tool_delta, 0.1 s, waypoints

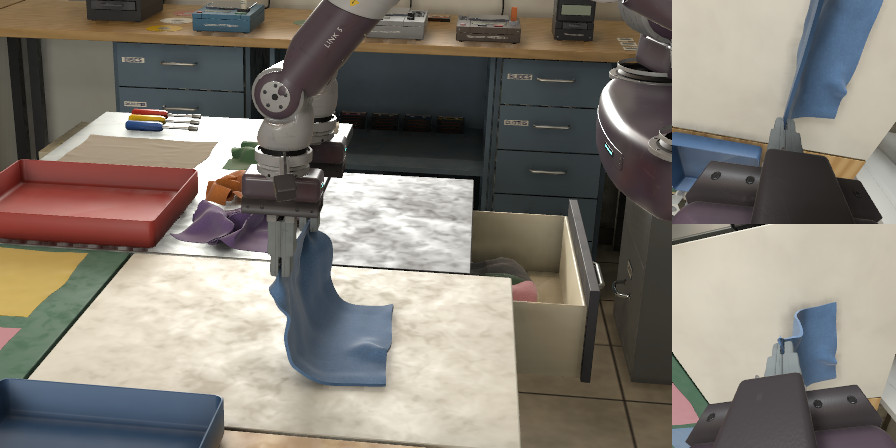R -29 515 1415, -1 100 0, 99 1 -11, 4. L -60 510 1239, -2 100 0, 99 2 -12, 3. Base. Camera 1456, 1 34 94, 100 -2 0

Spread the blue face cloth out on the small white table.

R501465527498500500496 L499464528498500500497 B500501500
